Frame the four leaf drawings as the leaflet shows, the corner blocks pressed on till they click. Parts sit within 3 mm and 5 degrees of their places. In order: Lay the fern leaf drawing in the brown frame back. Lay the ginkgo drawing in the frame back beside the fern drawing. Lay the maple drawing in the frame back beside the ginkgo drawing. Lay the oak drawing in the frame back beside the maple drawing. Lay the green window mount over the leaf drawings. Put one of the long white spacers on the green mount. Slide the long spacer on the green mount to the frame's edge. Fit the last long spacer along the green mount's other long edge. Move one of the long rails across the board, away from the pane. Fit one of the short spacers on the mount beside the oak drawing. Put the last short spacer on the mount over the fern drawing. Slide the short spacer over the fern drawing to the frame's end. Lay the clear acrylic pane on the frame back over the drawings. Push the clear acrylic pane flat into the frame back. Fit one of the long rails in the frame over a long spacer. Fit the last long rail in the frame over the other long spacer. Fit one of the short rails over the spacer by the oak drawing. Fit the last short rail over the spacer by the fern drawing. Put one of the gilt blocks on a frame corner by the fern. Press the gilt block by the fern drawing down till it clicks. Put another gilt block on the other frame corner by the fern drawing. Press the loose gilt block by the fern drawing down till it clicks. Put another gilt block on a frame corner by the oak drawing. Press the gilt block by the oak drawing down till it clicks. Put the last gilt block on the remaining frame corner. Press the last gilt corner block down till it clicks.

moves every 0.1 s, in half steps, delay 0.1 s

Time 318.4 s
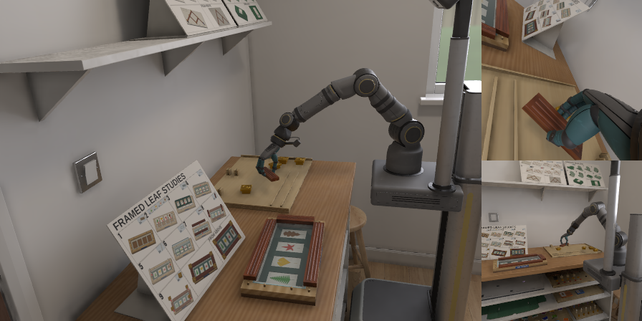C521 R514650605499600500408499462028t512518604i517558605m504559605e606567608

R527492363498456499500
R527496363498456499500
R529498364498456499500
R530500363498456499500
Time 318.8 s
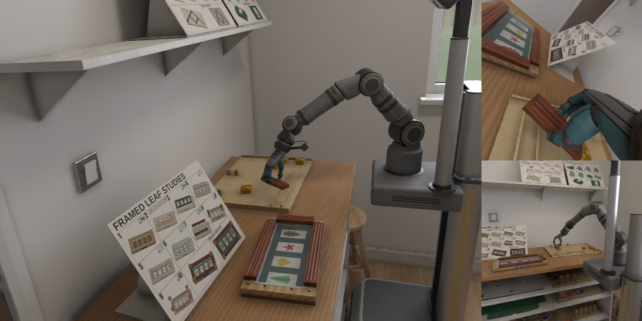C521 R519649582500600499420500440028t512518604i517558605m504559605e607566604

R532500363500454500500
R532502363499454502500
R533502366497454501500
R533504364498456499500e486526457
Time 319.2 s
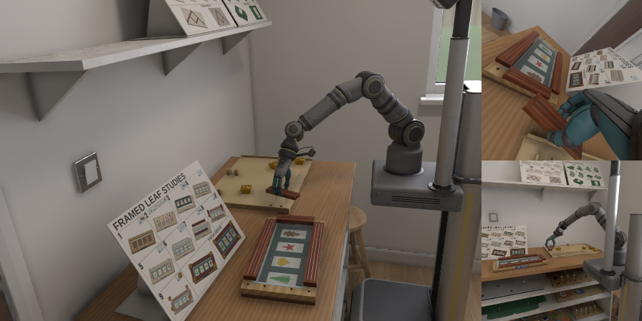C521 R524650559500600500438500421028t512518604i517558605m504559605e606568599

R534504367498456499500t504527491e483530453
R533504369498456499500e483536451
R532504377497458501500
R525502398497464501500
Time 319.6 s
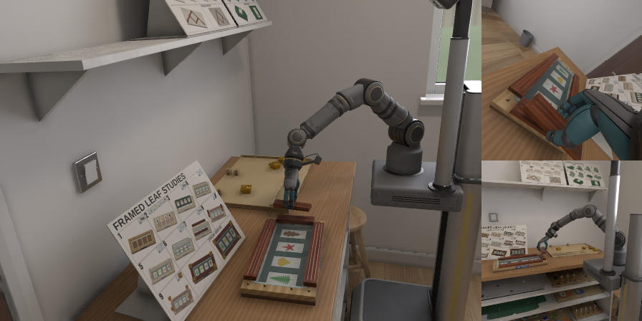C521 R529650536501600499461499408028t513518604i517558605m504559605e604573591

R519502424499474502500
R511500456500484500500
hold
R503498495498498499500
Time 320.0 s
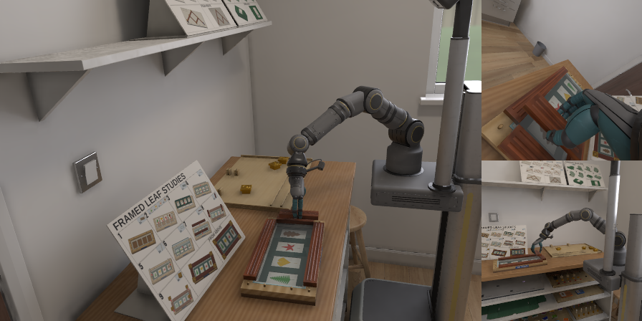C521 R533651524501600499475499403028t513518604i517558605m504559605e601578586

hold
hold
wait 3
R500498504
hold
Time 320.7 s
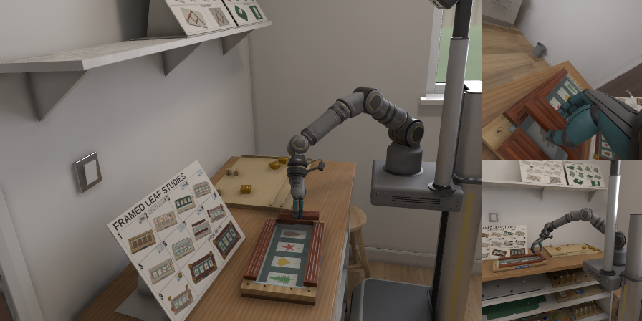C521 R533651523501600498475499403028t513518604i517558605m504559605e601579586

hold
hold
hold
B500506500
B500517500
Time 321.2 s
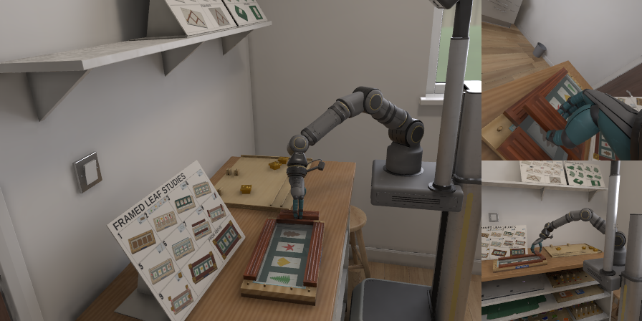C521 R533651524501600498475499403028t513518604i517558605m504559605e601579586

B500529500
R497502496 B501540500
B501550500
B501558500
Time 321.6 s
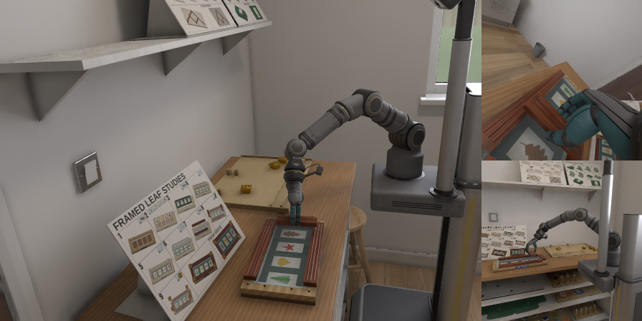C521 R528651511501600498475498403028t513518604i517558605m504559605e598579575

B500564499
B500567499
B501568500
B501566500
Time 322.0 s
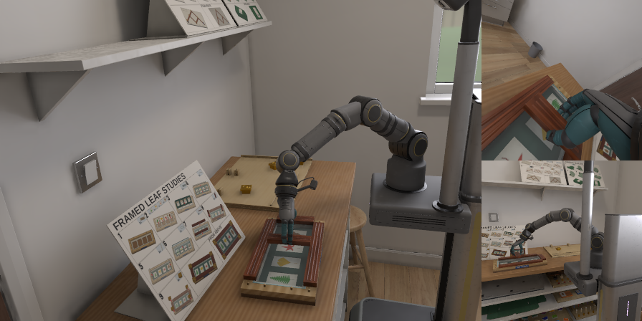C521 R519651486501600498475499403028t513518604i517558605m504559605e589579551

B501562500
B500555500
B500547500
B500537499
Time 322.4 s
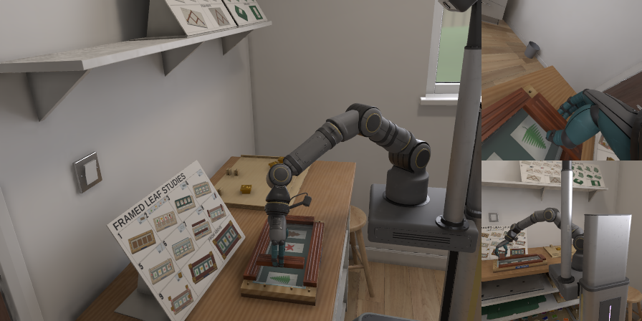C521 R511651462501600498475499403028t513518604i517558605m504559605e580579527

B501525499
B500512500
hold
hold
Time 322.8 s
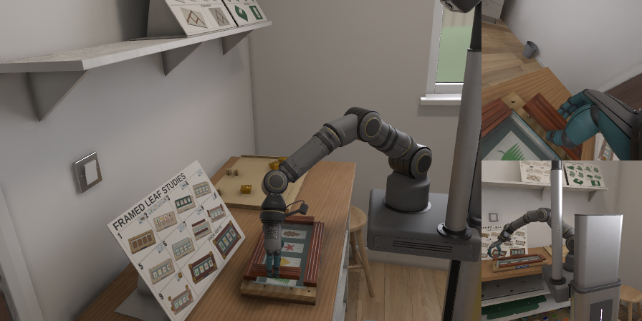C521 R508651454501600498475499403028t513518604i517558605m504559605e577578516

hold
hold
hold
hold
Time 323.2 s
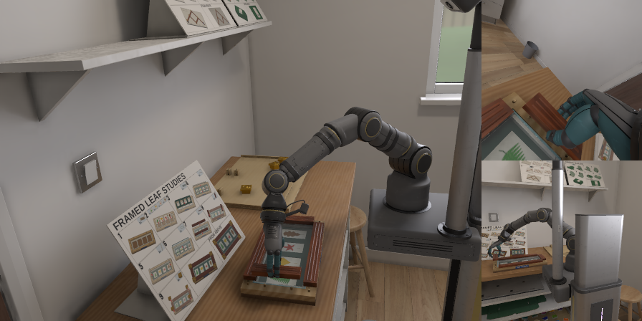C521 R508651454501600498475499403028t513518604i517558605m504559605e577579516

R503514499
R505530496
R505540496
R503538499
R501526503
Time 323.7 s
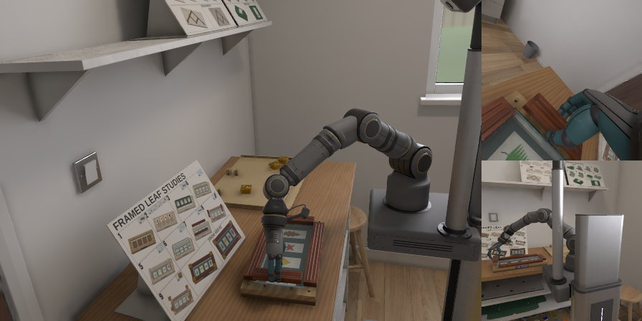C521 R509655454501600498475499403028t513518604i517558605m504559605e576580516

hold
hold
hold
hold
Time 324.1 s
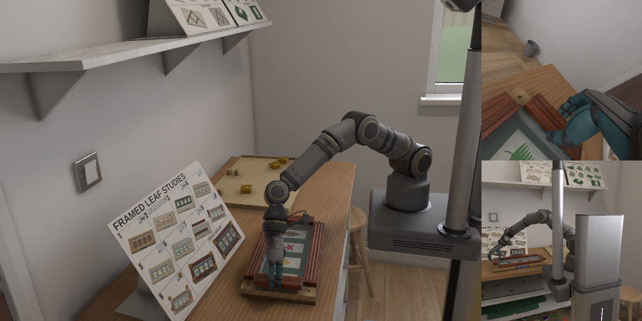C521 R509658454501600498475499403028t513518604i517558605m504559605e575581516

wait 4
R500500500502500501500
R500502500503502504500
hold
hold
hold
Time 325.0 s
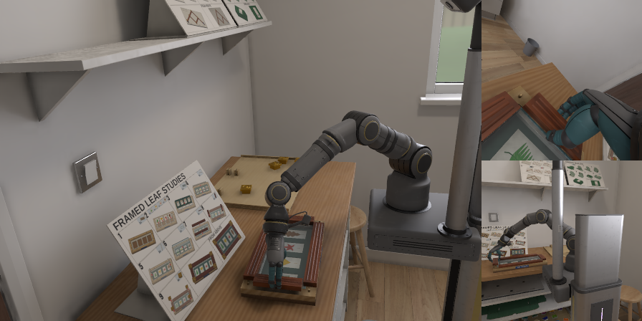C521 R509659453500600499474499403028t513518604i517558605m504559605e575581515

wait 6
R499498502499500497500
hold
hold
R501502503
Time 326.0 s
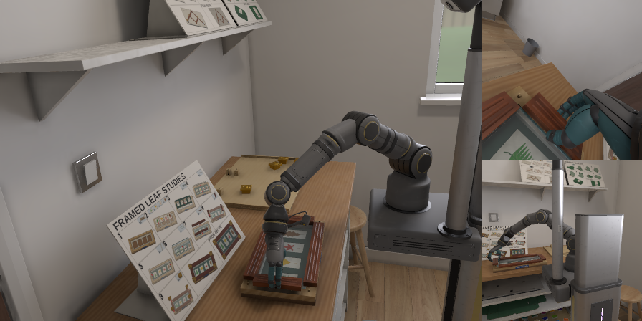C521 R508659453500600499474499403028t513518604i517558605m504559605e575581515

R501506503
R501512503
R501514503
R501512503t502528490i500482494m500491497
